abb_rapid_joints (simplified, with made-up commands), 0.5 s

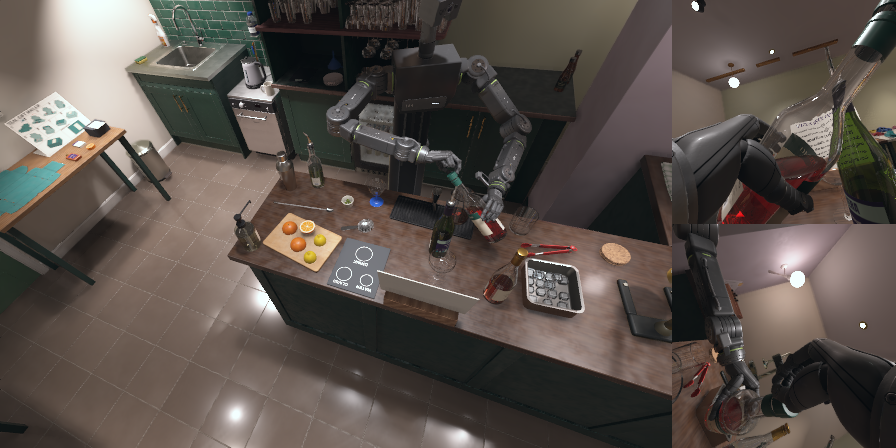R joints 87 39 -95 101 -12 1 69, 583 33 316, 58 53 -62, -4 78 63, 0, tips 15 34 102, 19 43 104, 5 49 103, -9 36 47, -18 35 43. L joints 48 35 -55 77 2 -2 82, 701 115 207, 53 -63 -56, -73 0 -68, 71, tips 14 5 104, 17 -83 106, 3 -73 107, -11 -74 103, -23 -79 90. Torso joints 924. Base. Camera 1430 -316 1141, -61 -8 -79, 0 99 -10
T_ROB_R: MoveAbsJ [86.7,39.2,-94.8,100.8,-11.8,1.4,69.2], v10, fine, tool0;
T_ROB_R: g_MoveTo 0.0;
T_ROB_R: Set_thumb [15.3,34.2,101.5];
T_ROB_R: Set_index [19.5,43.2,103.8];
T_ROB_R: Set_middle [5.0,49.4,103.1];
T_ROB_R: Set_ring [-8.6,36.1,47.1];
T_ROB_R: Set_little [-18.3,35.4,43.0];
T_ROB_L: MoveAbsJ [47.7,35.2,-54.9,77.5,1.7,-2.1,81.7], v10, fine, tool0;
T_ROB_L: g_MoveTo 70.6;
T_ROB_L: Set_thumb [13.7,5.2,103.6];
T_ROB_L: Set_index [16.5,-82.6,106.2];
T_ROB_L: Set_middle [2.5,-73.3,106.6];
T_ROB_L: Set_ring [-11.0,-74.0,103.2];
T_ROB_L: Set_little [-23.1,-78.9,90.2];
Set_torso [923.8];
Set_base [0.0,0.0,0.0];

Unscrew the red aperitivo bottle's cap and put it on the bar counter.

T_ROB_R: MoveAbsJ [96.9,35.0,-102.2,90.4,-22.1,26.1,59.7], v100, fine, tool0;
T_ROB_R: g_MoveTo 0.2;
T_ROB_R: Set_thumb [13.1,31.8,103.9];
T_ROB_R: Set_index [20.2,41.8,104.8];
T_ROB_R: Set_middle [4.9,47.5,105.2];
T_ROB_R: Set_ring [-8.6,34.1,55.1];
T_ROB_R: Set_little [-17.3,32.4,50.1];
T_ROB_L: MoveAbsJ [47.8,35.6,-55.0,77.8,1.6,-1.5,81.5], v10, fine, tool0;
T_ROB_L: g_MoveTo 55.4;
T_ROB_L: Set_thumb [16.1,-53.8,94.4];
T_ROB_L: Set_index [16.8,-52.0,107.4];
T_ROB_L: Set_middle [3.4,-56.6,103.2];
T_ROB_L: Set_ring [-10.4,-72.3,103.2];
T_ROB_L: Set_little [-23.0,-78.9,90.2];
Set_base [0.0,0.1,0.0];
